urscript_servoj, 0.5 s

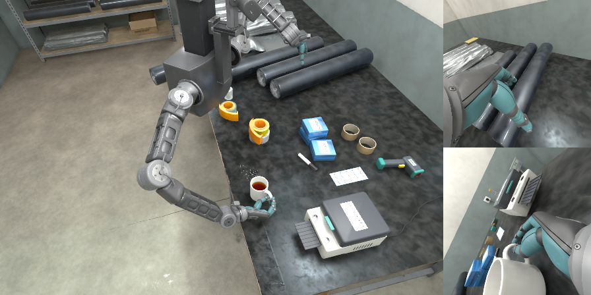R joints 63 73 -110 94 -140 -37 -54, 490 -271 836, 8 100 -5, 95 -9 -29, 3, tips 13 38 124, 20 54 125, 4 58 125, -12 54 121. L joints 43 127 -45 144 -110 84 -38, 309 525 1048, 33 5 -94, 22 -98 2, 96, tips 15 12 123, 21 -106 124, 4 -106 125, -13 -107 122. Torso joints 309. Base. Camera 688 -899 1914, -38 54 -75, 85 52 -5
servoj([1.0964, 1.2706, -1.9240, 1.6452, -2.4384, -0.6376, -0.9403]) # right
rq_move(247) # right
set_thumb([0.013, 0.038, 0.124]) # right
set_index([0.020, 0.054, 0.125]) # right
set_middle([0.004, 0.058, 0.125]) # right
set_ring([-0.012, 0.054, 0.121]) # right
servoj([0.7586, 2.2191, -0.7854, 2.5060, -1.9124, 1.4635, -0.6598]) # left
rq_move(0) # left
set_thumb([0.015, 0.012, 0.123]) # left
set_index([0.021, -0.106, 0.124]) # left
set_middle([0.004, -0.106, 0.125]) # left
set_ring([-0.013, -0.107, 0.122]) # left
set_torso([0.309])
set_base([0.000, 0.000, 0.0000])

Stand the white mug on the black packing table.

servoj([1.0975, 1.2625, -1.9295, 1.6331, -2.4477, -0.6353, -0.9241]) # right
rq_move(255) # right
set_thumb([0.030, 0.069, 0.107]) # right
set_index([0.020, 0.042, 0.119]) # right
set_middle([0.005, 0.047, 0.120]) # right
set_ring([-0.011, 0.048, 0.118]) # right
set_base([0.000, 0.000, -0.0002])
